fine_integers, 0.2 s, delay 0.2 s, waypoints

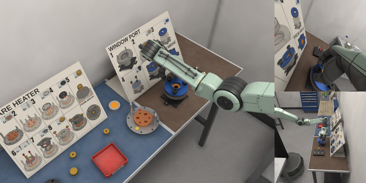R 744 102 996, 0 0 -100, -4 -100 0, 36, tips 21 29 149, 31 84 150, 8 84 150, -13 48 80. Camera 90 686 1899, 55 -34 -76, -53 -85 0
74418,10223,99603,31362,-676,48,3622,2123,2870,14893,3110,8388,14992,770,8415,14971,-1344,4837,7978

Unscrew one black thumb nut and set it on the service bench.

74430,10212,99403,31395,-550,40,3167,1984,3339,14811,3060,8170,14942,770,8206,14920,-1341,4826,7929
